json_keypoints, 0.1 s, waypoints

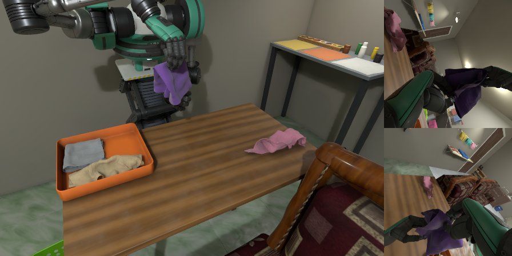R 499 -66 304, 1 0 -100, 82 57 1, 1, tips 15 42 122, 21 58 125, 4 58 124, -12 54 122, -27 56 109. L 474 -64 198, 53 -68 50, -79 -61 1, 10, tips 15 -36 123, 21 -61 125, 4 -61 125, -13 -58 122, -28 -61 109. Base. Camera 1140 -333 541, -73 38 -56, 46 89 1
{"right": {"points": [497.2, -66.3, 424.0, 490.2, -72.0, 303.8, 507.4, -59.9, 304.1], "thumb": [14.9, 41.8, 122.3], "index": [20.8, 57.8, 125.1], "middle": [4.1, 57.9, 124.5], "ring": [-12.4, 54.0, 121.9], "little": [-27.2, 56.3, 108.8]}, "left": {"points": [410.6, 17.8, 137.8, 462.4, -73.2, 198.3, 486.1, -55.0, 198.0], "thumb": [15.4, -36.1, 123.2], "index": [20.7, -60.5, 124.7], "middle": [4.1, -61.5, 124.6], "ring": [-12.7, -58.1, 121.5], "little": [-28.1, -60.5, 109.5]}, "base": [0.0, 0.0, 0.000]}

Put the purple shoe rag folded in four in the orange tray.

{"right": {"points": [497.5, -66.2, 423.6, 490.6, -72.0, 303.5, 507.7, -59.9, 303.7], "thumb": [16.0, 45.8, 120.7], "index": [20.3, 54.4, 123.5], "middle": [4.2, 55.8, 123.6], "ring": [-12.4, 54.3, 121.9], "little": [-27.1, 56.2, 108.8]}, "left": {"points": [410.2, 18.8, 138.9, 465.9, -70.2, 198.1, 482.3, -57.7, 197.8], "thumb": [15.9, -43.1, 121.3], "index": [20.7, -57.0, 123.3], "middle": [4.1, -60.1, 124.1], "ring": [-12.6, -57.3, 121.5], "little": [-28.0, -59.9, 109.5]}}
